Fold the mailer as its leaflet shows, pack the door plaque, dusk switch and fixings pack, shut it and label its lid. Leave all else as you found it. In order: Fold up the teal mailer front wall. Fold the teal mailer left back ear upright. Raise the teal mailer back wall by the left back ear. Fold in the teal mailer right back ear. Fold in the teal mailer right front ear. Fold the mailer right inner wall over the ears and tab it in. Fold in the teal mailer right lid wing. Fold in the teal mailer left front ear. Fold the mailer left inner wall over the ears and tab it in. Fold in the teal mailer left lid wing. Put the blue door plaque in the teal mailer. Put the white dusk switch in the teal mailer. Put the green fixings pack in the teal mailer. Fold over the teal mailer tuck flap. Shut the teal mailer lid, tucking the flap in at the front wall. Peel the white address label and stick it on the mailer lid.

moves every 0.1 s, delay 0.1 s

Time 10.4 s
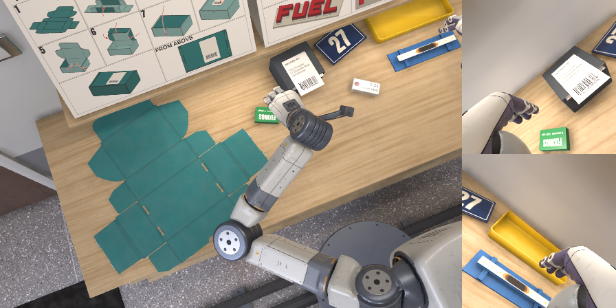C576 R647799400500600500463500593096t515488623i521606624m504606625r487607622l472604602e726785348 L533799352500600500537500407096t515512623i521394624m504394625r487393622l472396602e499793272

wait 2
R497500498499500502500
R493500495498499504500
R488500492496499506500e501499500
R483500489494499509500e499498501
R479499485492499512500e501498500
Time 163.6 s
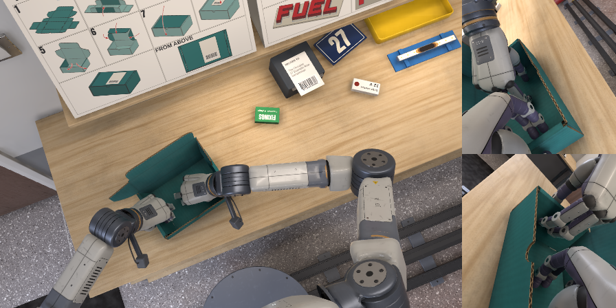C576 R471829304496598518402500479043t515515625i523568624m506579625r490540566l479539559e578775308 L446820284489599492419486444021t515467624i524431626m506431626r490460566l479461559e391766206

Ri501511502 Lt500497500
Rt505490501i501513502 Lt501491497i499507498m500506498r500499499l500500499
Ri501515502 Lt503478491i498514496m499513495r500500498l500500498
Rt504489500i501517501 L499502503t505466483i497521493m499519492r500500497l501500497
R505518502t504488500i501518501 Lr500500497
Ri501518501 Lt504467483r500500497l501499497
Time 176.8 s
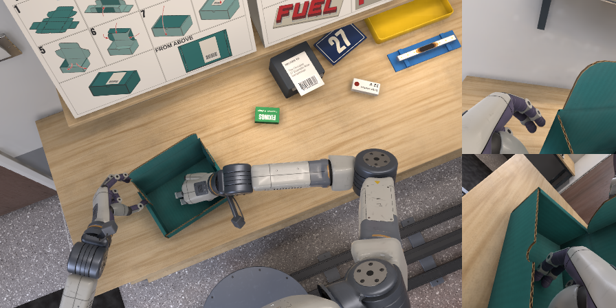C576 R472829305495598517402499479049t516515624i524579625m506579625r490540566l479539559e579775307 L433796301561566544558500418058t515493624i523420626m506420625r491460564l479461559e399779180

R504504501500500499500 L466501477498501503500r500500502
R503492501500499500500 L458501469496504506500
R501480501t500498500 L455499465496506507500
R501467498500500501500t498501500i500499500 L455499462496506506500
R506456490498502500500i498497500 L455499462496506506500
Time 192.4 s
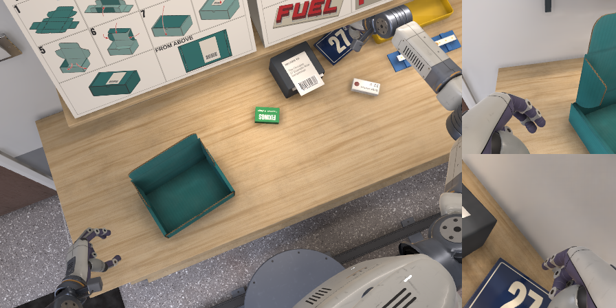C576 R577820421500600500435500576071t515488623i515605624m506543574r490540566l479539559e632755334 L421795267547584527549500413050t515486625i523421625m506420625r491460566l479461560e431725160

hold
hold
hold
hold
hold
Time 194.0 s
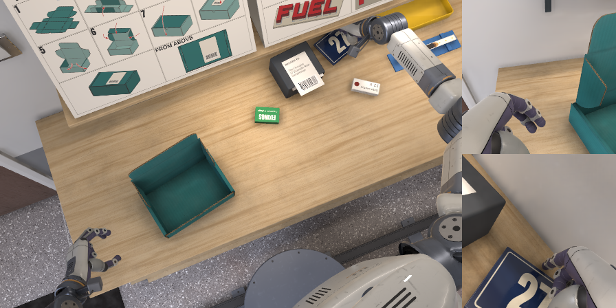C576 R578829421500600500435500576071t515488623i515605624m506543574r490540566l479539559e629759334 L421795267547584527549500413050t515486625i523421625m506420625r491460566l479461560e431725160

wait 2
Rt500508502i500492502
Rt500510502i500490502
Rt500509501
Ri500495500
Rt500507502i500492502m500500499r500500499
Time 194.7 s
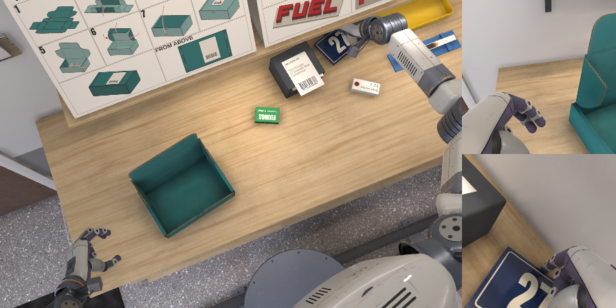C576 R578830421500600500435500576060t515495624i515598625m506543574r490540566l479539559e629759333 L421795267547584527549500413050t515486625i523421625m506420625r491460566l479461560e431725160

Rt500518502i500482502m500500497r500500497l500501498
Rt501528502i501472501
Ri501473501m500500497r500500497l501500497
R500499500t501528501m500500497r500500497l501500498
R500492500m500500497l501500498
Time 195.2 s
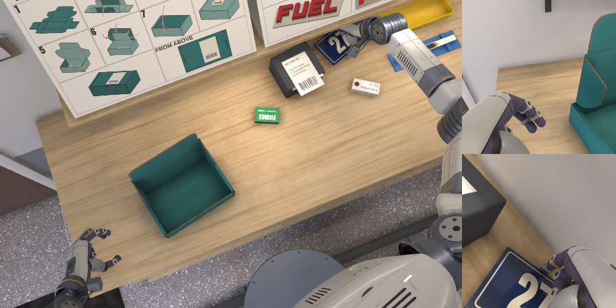C576 R578829421500600500435500576058t515496625i515595626m506544571r490540563l479539557e629759333 L421795267547584527549500413050t515486625i523421625m506420625r491460566l479461560e431725160

R500484500m500500497r500500497l500500498
R500478500
R500477500m500500497r500500497l500500498
R500484500
Rm500500497r500501498l500501498
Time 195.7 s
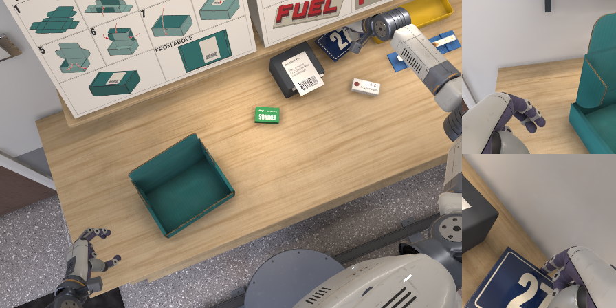C576 R578822422500600500435500576058t515496625i515596626m506544567r490540559l479539554e632756334 L421795267547584527549500413050t515486625i523421625m506420625r491460566l479461560e431725160

hold
hold
R508490483t500528501m500501498r499501499l500501499
R515480464
R517471453
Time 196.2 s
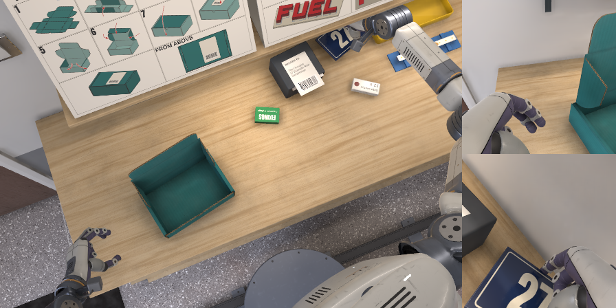C576 R578820420500600500435500576058t515497625i515596626m506544564r490541557l479540552e635755333 L421795267548584527549500413050t515486625i523421625m506420625r491460566l479461560e431725160

R511468452r500501499l500501499e547467479
R501468453
R490472453499500500500
R475481452
R463489452499501500500
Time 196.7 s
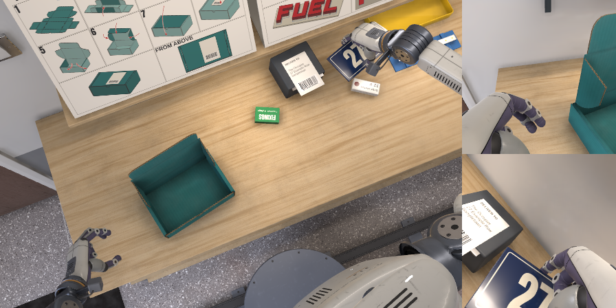C576 R582805397500600501436500576058t515497625i515596626m506545562r490542556l478542551e657741323 L421795267547584527549500413050t515486625i523421625m506420625r491460566l479461560e431725160

R457496452
R455498453
R456500453500501500500
R456500453
R457501452
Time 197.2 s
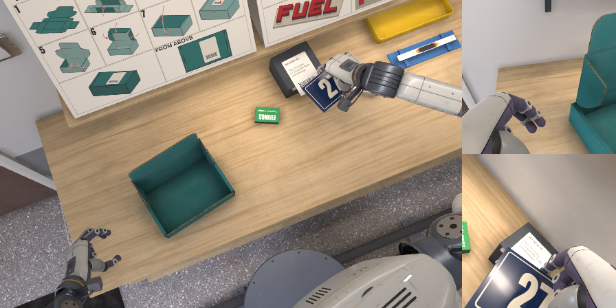C576 R561802373500600501437500577058t515497625i515596626m506545562r490542556l478542551e654745324 L421795267547584527549500413050t515486625i523421625m506420625r491460566l479461560e431725160

R457502452499501500500
R457503451e466529510
R458503452500501500500
R459503452
R458503451500501500500
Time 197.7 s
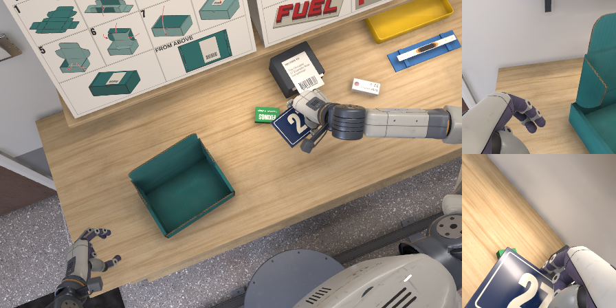C576 R540803349500600500438500579058t515497625i515596626m506545562r490542556l478542551e639759328 L421795267547584526549500413050t515486625i523421625m506420625r491460566l479461560e431725160

R458502451
R458501451500501500500e444529499
R459501451e441525496
R459501451500501500500e439523491
R458500452e438521486
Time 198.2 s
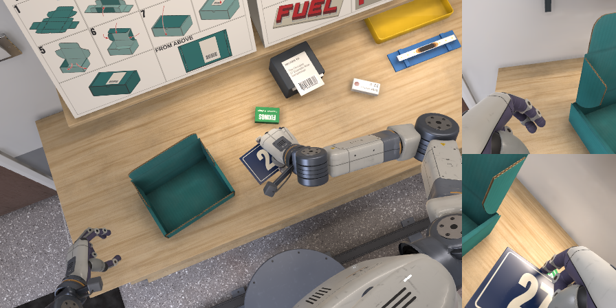C576 R519804324500600501440500580058t515497625i515596626m506545562r490542556l478542551e612775328 L421795267547584526549500413050t515486625i523421625m506420625r491460566l479461560e431725160

R457499452500501500500e436517482
R456498453e437512479
R454497455500502500500e437508476
R451497460e438503474
R448497467500502500500e442498474
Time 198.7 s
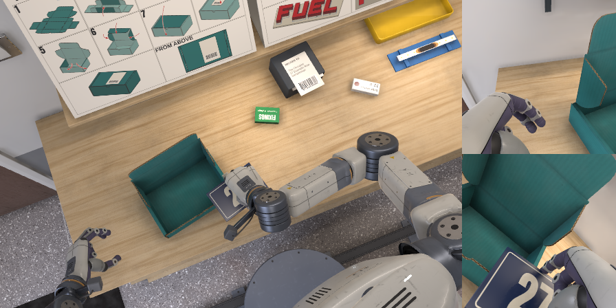C576 R497804300500600501441500581058t515497625i515596626m506545562r490542556l478542551e581783319 L421795267547584526549500413050t515486625i523421625m506420625r491460566l479461560e431725160

R445499485500502500500e449490481
R444504506499502500500e458477496
R450511528499502501500e470463516
R460515539500502501500e480458525
R477511532e490470519
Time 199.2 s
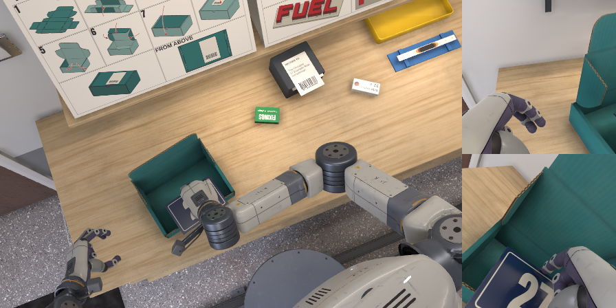C576 R470805296501600500444500583058t515497625i515596626m506545562r490542556l478542551e557775313 L421795267547584527549500413050t515486625i523421625m506420625r491460566l479461560e431725160

R492504515
hold
hold
hold
R500505501e500499502
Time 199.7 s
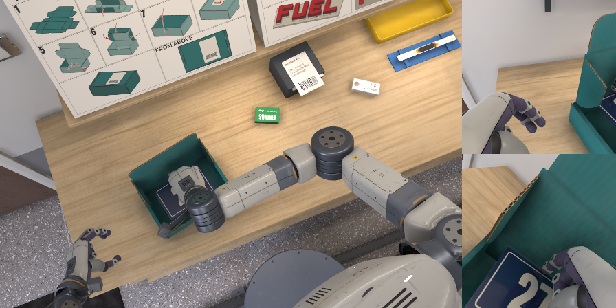C576 R465808304500600501445500584058t515497625i515596626m506545562r490542556l478542551e554767318 L421795267547584527549500413050t515486625i523421625m506420625r491460566l479461560e431725160

R500510500t502528501e500497503
R500521500e500497502
R500531500e502504498
R500537500e503511494
R500536500e503513492
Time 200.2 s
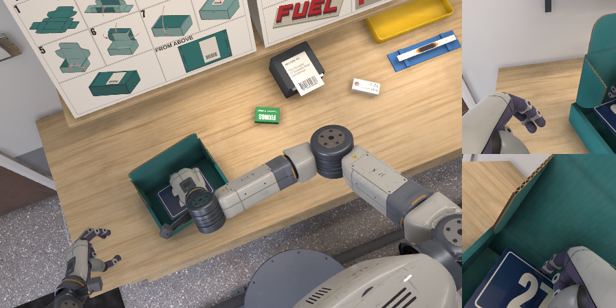C576 R464816304500600501445500584058t515497625i515596626m506545562r490542556l478542551e554767318 L421795267547584527549500413050t515486625i523421625m506420625r491460566l479461560e431725160

R500525500
R501514500
R500508499
R500506500
R500504500
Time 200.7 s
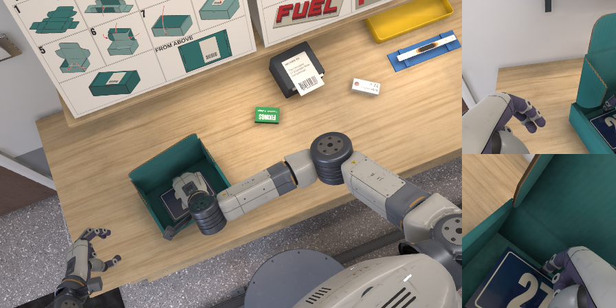C576 R465828304500600501445500584058t515497625i515596626m506545562r490542556l478542551e555771316 L421795267547584527549500413050t515486625i523421625m506420625r491460566l479461560e431725160

hold
hold
Rt501521501i501480501
Rt500507501i500493501
Rt500499500i500501500
Rt500497500i500503500
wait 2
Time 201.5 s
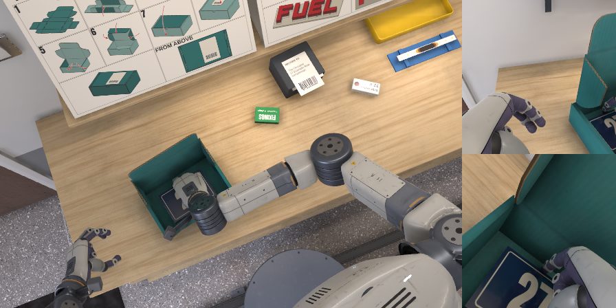C576 R465829304500600501445500584062t515494625i515598626m506545562r490542556l478542551e555772315 L421795267547584527549500413050t515486625i523421625m506420625r491460566l479461560e431725160

R500499500
R500491500
R500481500
R500471500i500501500m500499502r500499502l500499501
R500465500t500499500i500502500m500499506r500499504l500498504e496485509
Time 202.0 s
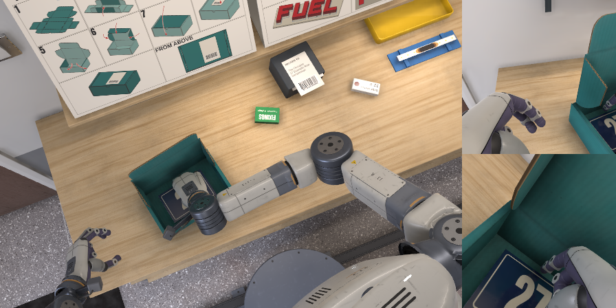C576 R465825304500600501445499584064t515493625i515599626m506545562r490542556l478542551e555771316 L421795267547584527549500413050t515486625i523421625m506420625r491460566l479461560e431725160

R500461500m500499509l501497504e494479512
R500464500i500502500m500499507r500499506l501499505e492473514
R500477500t500499500m500500505r500499505e494480510
Rm500500503r500499505l500500502
R500499500r500500502l500500502
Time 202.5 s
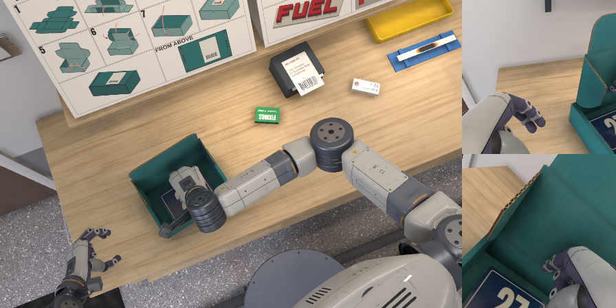C576 R465809304500600501445499584065t515492624i515602625m506543572r490541563l479540556e553761322 L421795267547584527549500413050t515486625i523421625m506420625r491460566l479461560e431725160

Rr500500502
Rl500500502
hold
R503499498500501500500t500506500i500496500
R521495489500505499500t500512500i500490500
R541492481500509497500t500512500
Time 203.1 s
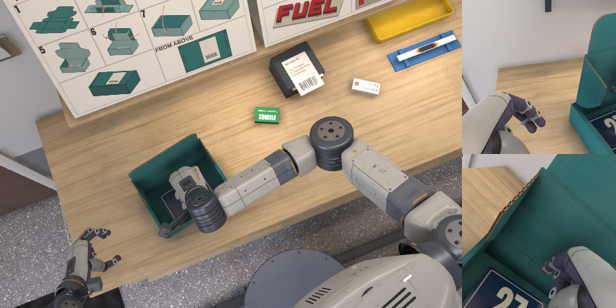C576 R466808304500600501446500584060t516495625i515597626m506543574r490540566l478539559e553761322 L421795267547584527549500413050t515486625i523421625m506420625r491460566l479461560e431725160

R556492484500512496500t499511500e519509508
R560495494501512496500t499505500i500493499e525508511
R561499507501512496500t500505500i500497500e532507515
R560502517500512496500t500504500i500496500e535494522
R557504525500512496500t500504500i500497500e534474531
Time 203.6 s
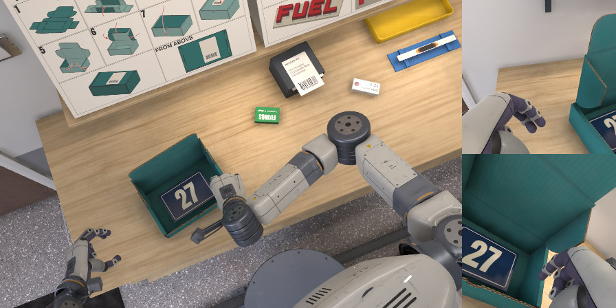C576 R493805300505600501463501593041t515508624i515586626m506543574r490540566l478539559e564765326 L421795267548584527549500413050t515486625i523421625m506420625r491460566l479461560e431725160

R555505530501511496500t500507500i500491500r500500499l501500500e533460534
R553506534501510496500t500501500i500497500r499500500e534454532
R551507537500510496500t501511499i501490499m500500499r500500499e541463526
R550507539500509496500t500498500i500503500m500500501r500500501e549478518
R549508540500509496500e553489511
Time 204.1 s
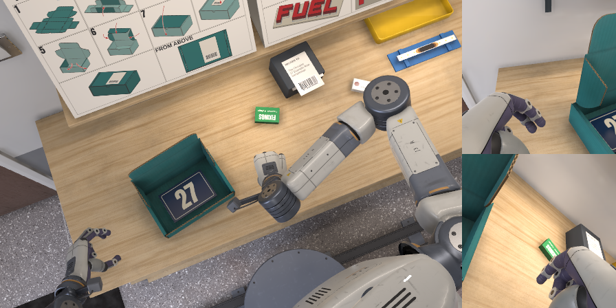C576 R520808316511599501481502598028t515516624i516577625m506543573r490540566l479539559e582749341 L421795267548584527549500413050t515486625i523421625m506420625r491460566l479461560e431725160

R547508541500508497500e555490507
R546508541500508498500i500502500e554489503
R545508542500508498500e552487500
R545507543501508497500r500500499
R544507543501508497500
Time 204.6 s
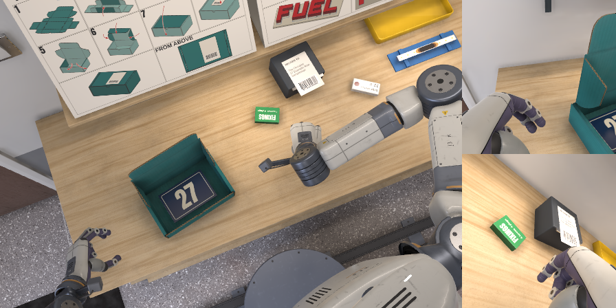C576 R544812337515599498495502600036t515512625i515582626m506543574r490540567l479539559e609743345 L421795267547584527549500413050t515486625i523421625m506420625r491460566l479461560e431725160

R545508543501507498500
R544508543500507498500
R545507543501507498500
R544507543501507498500
R545507543501507498500
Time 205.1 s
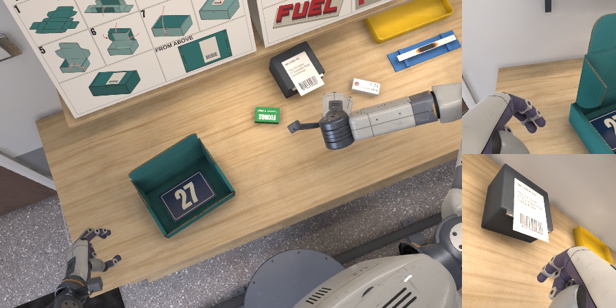C576 R566816359518598497508501600036t515511625i515582626m506543574r490540566l479539559e631738340 L421795267547584527549500413050t515486625i523421625m506420625r491460566l479461560e431725160

R545507543500507498500
R545507542501507498500e519491491
R545507542501507498500
R542506539501507498500
R529504525
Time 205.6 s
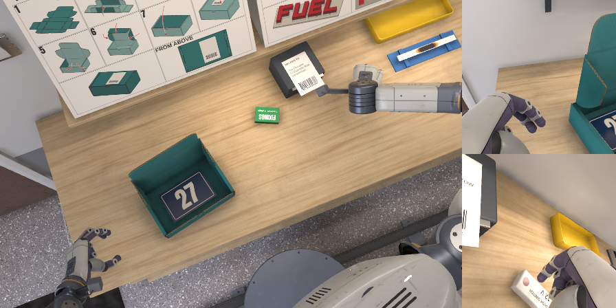C576 R589820380522598495520500598036t515511625i515582626m506543574r490540566l479539559e644734335 L421795267547584527549500413050t515486625i523421625m506420625r491460566l479461560e431725160

hold
hold
hold
hold
hold
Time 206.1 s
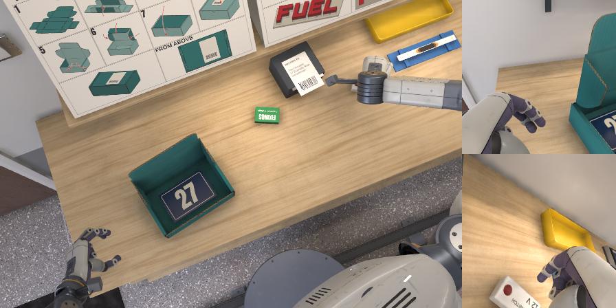C576 R594820384522597495522500597036t515511625i515582626m506543575r490540566l479539559e646734333 L421795267547584527549500413050t515486625i523421625m506420625r491460566l479461560e431725160

R500507501500501500500
R500513500
R500516500500501500500
R500515500
R500514500
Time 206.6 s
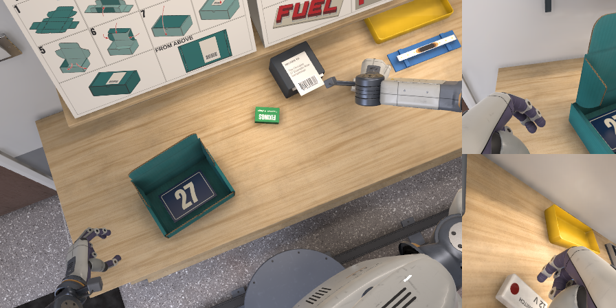C576 R594825384522597495524500597036t515511625i515582626m506543575r490540566l479539559e644736334 L421795267547584527549500413050t515486625i523421625m506420625r491460566l479461560e431725160

R500513500
R500508500
hold
hold
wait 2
Rt500505500i500496500
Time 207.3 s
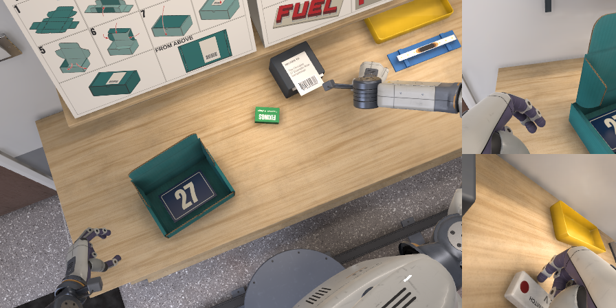C576 R594829384522597495524500597036t515511625i515582626m506543575r490540566l479539559e643738334 L421795267547584527549500413050t515486625i523421625m506420625r491460566l479461560e431725160

hold
Ri500495500
Rt500504500i500495500
Rt500504500i500495500
Ri500494500
Rt500504500i500494500
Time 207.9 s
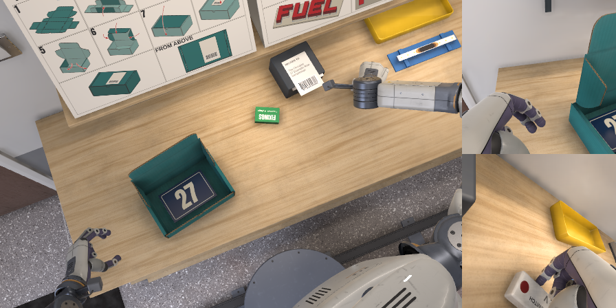C576 R594829384522597495523500597027t515517625i515576626m506543574r490540566l479539559e643738334 L421795267547584527549500413050t515486625i523421625m506420625r491460566l479461560e431725160

Rt500504500i500494500
Rt500505500i500494500
Rt500505500i500494500
Rt500503499i500495499
Rt500509498i501489497m500500498r500500498l500500499
Rt501516496i502483495m500500497r500500497l500500497
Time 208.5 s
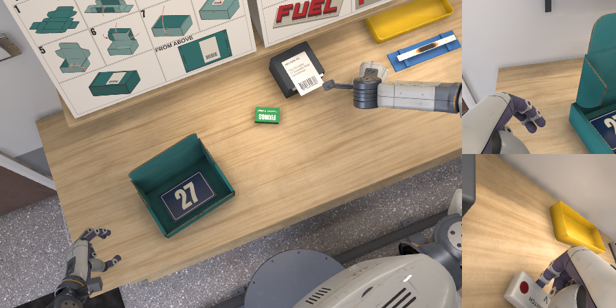C576 R594829384522597495523500597019t515522625i515570626m506543574r490540566l479539559e643738334 L421795267547584527549500413050t515486625i523421625m506420625r491460566l479461560e431725160

Rt501518496i502483495m500500497
Rt502519495i503483495m500500497r500500497
Rm500500497r500500497l501501498
R500499500t501513497i502488497m500500497l501501498
R500491500t501510499i501490498m500500497r500500497l501501498
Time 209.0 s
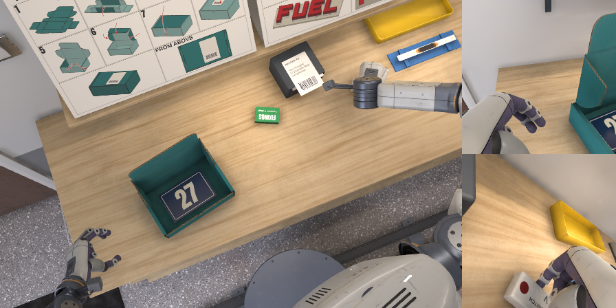C576 R594829384522597495524500597018t515523624i516568625m506543570r490540561l479540555e643738334 L421795267547584527549500413050t515486625i523421625m506420625r491460566l479461560e431725160

R500483500t500508499i500492498m500500497l500500498
R500478501m500500497r500501497l500500498
R500478500m500500497l500500498
R500486500t501509498m500501498l500501499
hold
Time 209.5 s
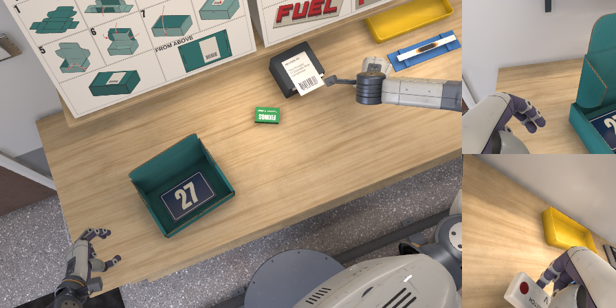C576 R594821384522597495523500597019t515522625i515568625m507543565r490541558l479540552e645735333 L421795267547584527549500413050t515486625i523421625m506420625r491460566l479461560e431725160

Rm500501499r499501499l500501499
hold
hold
R483494485500497500500e494498504
R465489469500494500500e487499508
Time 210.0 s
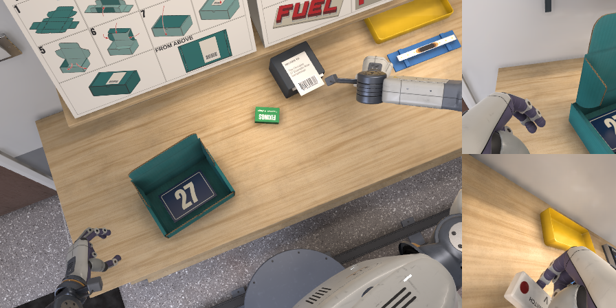C576 R594820384522597495523500597019t515522624i515569625m507544564r490542557l478542551e646735333 L421795267547584527549500413050t515486625i523421625m506420625r491460566l479461560e431725160

R455485460500493500500t500510498i502490498r500501500e483501510
R455485459500493500500e479503511
R456484460500493500500t500511498i502488498r500501499e476503512
R457484460499493500500t501513498i502487497m500501499e472503513
R457483460499493500500t501515497i502485496
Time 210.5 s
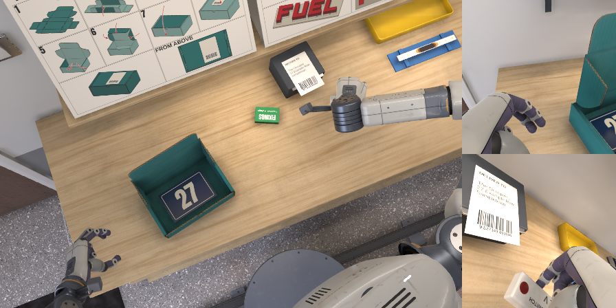C576 R572813365522597498511499599019t515522624i515568626m507544564r490542556l478542551e638735338 L421795267547584527549500413050t515486625i523421625m506420625r491460566l479461560e431725160

R456483460500493500500t501517496i502484495
R457484460500493499500t501519496i502482495
R457485460499493499500e455505512
R457485460499493500500t501513497i501488497e451503510
R457485461500493500500t501508498i501492498e447503507
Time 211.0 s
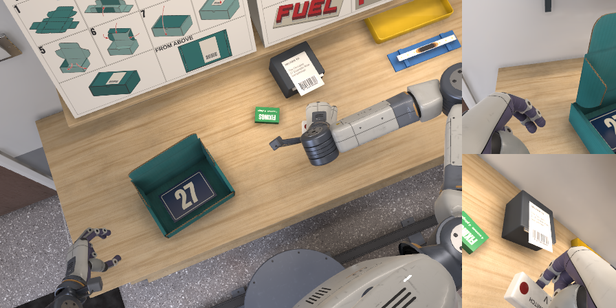C576 R550805344523597501499500600019t515523625i515568626m507545563r490543556l478542551e619738344 L421795267547584526549500413050t515486625i523421625m506420625r491460566l479461560e431725160

R456486460500493500500e441494506
R455488460499493500500e435480504
R455489460499492500500t501510498i501491498e431470499
R454490460500492500500t501512498i501489497e432474493
R454492462500492500500t501514498i502487497e438486487
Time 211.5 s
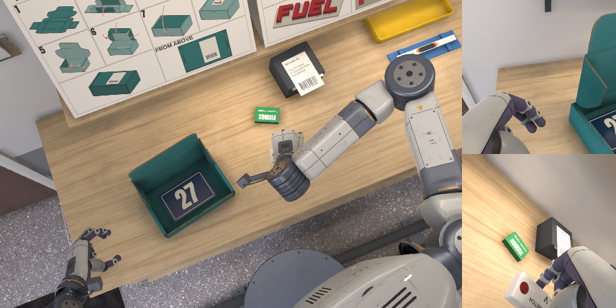C576 R528798324522597504486500599020t515522624i515568625m507545563r490543556l478542551e588732346 L421795267547584526549500413050t515486625i523421625m506420625r491460566l479461560e431725160

R454494462500491500500t501515497i502486496
R452497464499491500500t502517496i503484496
R451501465499490500500t501511498i502489498
R448504469500489500500t501510498i501491498e453502474
R446509474500488501500t501511498i501489497e459504474
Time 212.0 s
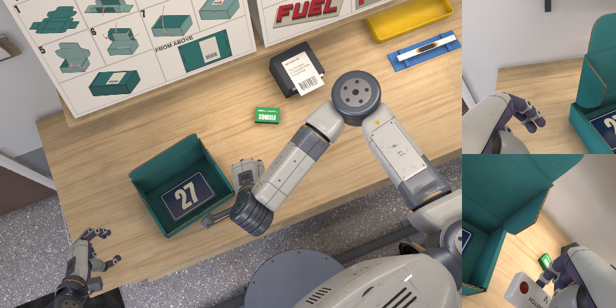C576 R504797306522597507471500596019t515523624i515568626m507545563r490543556l478542551e560730337 L421795267547584526549500413050t515486625i523421625m506420625r491460566l479461560e431725160

R445515485500487501500t501513497i501487496e471519477
R446520498500486501500t501515497i502485496e484534481
R452523516500486501500t501517496i502484496e498541488
R461523529500487501500t501518495i503482495e506536494
R477516525500491501500e507523498
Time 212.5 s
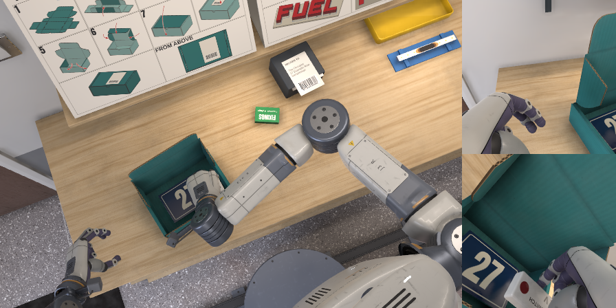C576 R478805304520597511450500587019t515523624i515568625m507545563r490543556l478542551e547741326 L421795267547584527549500413050t515486625i523421625m506420625r491460566l479461560e431725160

hold
R500501503t501518496
R501501501t501512498i502487497
Rt500508499i501491498
R500503501
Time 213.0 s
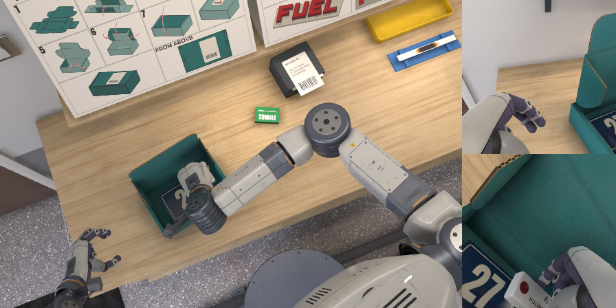C576 R474808309519597513445500584019t515522624i515568625m507545563r490543556l478542551e548747326 L421795267547584527549500413050t515486625i523421625m506420625r491460566l479461560e431725160

R500506501e502509498
R500513500t501509498i501492498m500499501e503517495
R500522500e505525492
R500528500e506529490
R500530500e507531488
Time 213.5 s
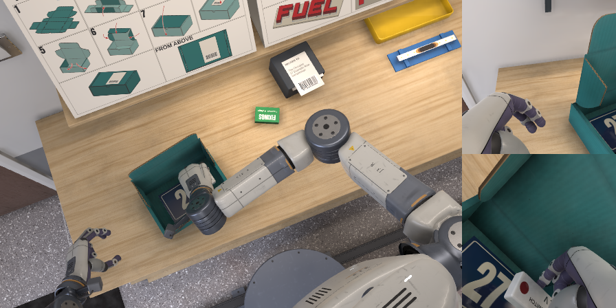C576 R473815309519597513445500584019t515522624i515569625m507544564r490543556l478542551e550753324 L421795267547584527549500413050t515486625i523421625m506420625r491460566l479461560e431725160

R500525500e506525489
R500517500e505518492
R500510500e504513494
R501507500e503511495
R500505500e503508496
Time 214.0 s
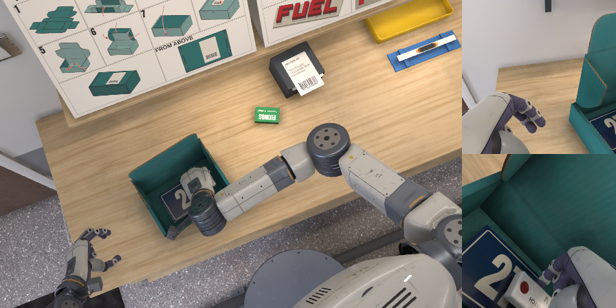C576 R473824309519597513445500584019t515522624i515569625m507544564r490543556l478542551e552764319 L421795267547584527549500413050t515486625i523421625m506420625r491460566l479461560e431725160

hold
R500501500
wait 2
Rt500504499i501496499
Rt500501500i500499500
Rt500498500i500502500
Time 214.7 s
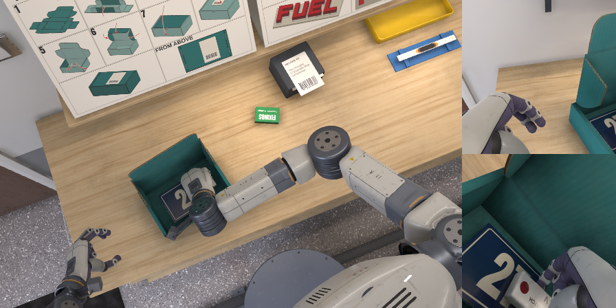C576 R474826309519597513445500584019t515522624i515569625m507544564r490543556l478542551e553766318 L421795267547584527549500413050t515486625i523421625m506420625r491460566l479461560e431725160

Rt500496500i500504500
Rt500493500i500508500m500499503r500499502l500499501
Rt500495500m500499506r500497503l500498504
Rt500498500m500499507r500498506l500499503
Ri500501500m500500506r500499504l501499505
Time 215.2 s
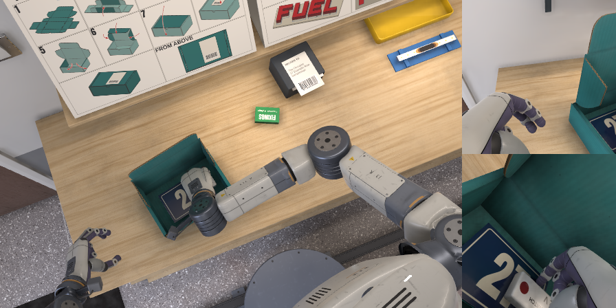C576 R474825309519597513445500584029t515515624i515577625m507543568r490540558l478540553e553766318 L421795267547584527549500413050t515486625i523421625m506420625r491460566l479461560e431725160

R500495500m500500505r500500503
R500486500r500500502l500500503
R500477500r500500502l500500502
R500472500r500500502l500500502
R500470500r500500502
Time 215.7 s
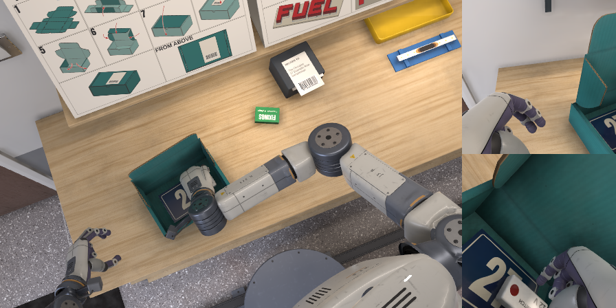C576 R474819309519597513445500584029t515516624i515577625m507543574r490540563l478540558e553765319 L421795267547584527549500413050t515486625i523421625m506420625r491460566l479461560e431725160

R500469500r500500502e496485507
R500476500
hold
R500497500
hold
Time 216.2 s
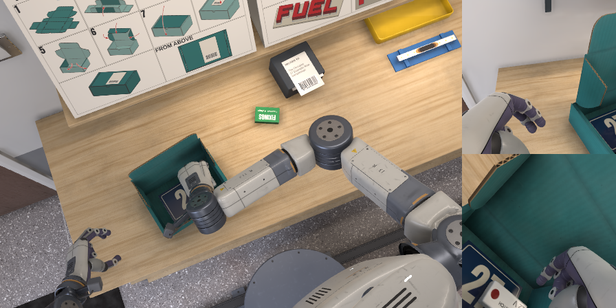C576 R474808309519597513445500584029t515516624i515577625m507543574r490540566l478540559e552759322 L421795267547584527549500413050t515486625i523421625m506420625r491460566l479461560e431725160

hold
R514494482500504501500t500494500i500506500
R530488466499508503500t500491500i500509500
R544487466499512504500e513512502
R551490482499515505500e515491517
R550499509499516505500e523473532
